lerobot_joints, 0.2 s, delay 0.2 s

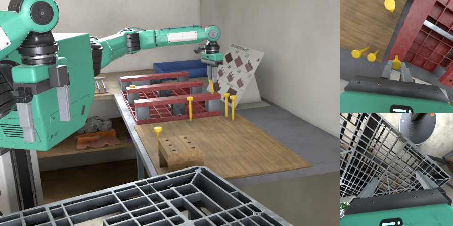R joints 122 85 -85 133 -61 114 -125, 327 -385 337, 0 0 -100, 0 100 0, 110. L joints 78 93 -75 76 91 -94 28, 418 774 169, 0 -2 -100, -71 71 -1, 25. Torso joints 642. Base. Camera 768 -1018 576, -29 91 -29, 96 29 -4
{"right_j1.pos": 122.1, "right_j2.pos": 84.6, "right_j3.pos": -84.6, "right_j4.pos": 132.6, "right_j5.pos": -60.6, "right_j6.pos": 114.4, "right_j7.pos": -125.4, "right_grip.pos": 100, "left_j1.pos": 77.8, "left_j2.pos": 93.0, "left_j3.pos": -74.8, "left_j4.pos": 75.9, "left_j5.pos": 90.9, "left_j6.pos": -93.5, "left_j7.pos": 27.9, "left_grip.pos": 22, "t1.pos": 642.4, "forward.pos": 0.0, "left.pos": 0.0, "turn_left.pos": 0.0}

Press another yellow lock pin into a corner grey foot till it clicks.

{"right_j1.pos": 122.0, "right_j2.pos": 84.1, "right_j3.pos": -84.7, "right_j4.pos": 132.4, "right_j5.pos": -60.6, "right_j6.pos": 114.3, "right_j7.pos": -125.1, "right_grip.pos": 100, "left_j1.pos": 74.4, "left_j2.pos": 92.8, "left_j3.pos": -77.6, "left_j4.pos": 75.5, "left_j5.pos": 92.6, "left_j6.pos": -87.7, "left_j7.pos": 27.6, "left_grip.pos": 0, "t1.pos": 641.8, "forward.pos": 0.0, "left.pos": -0.1, "turn_left.pos": 0.0}
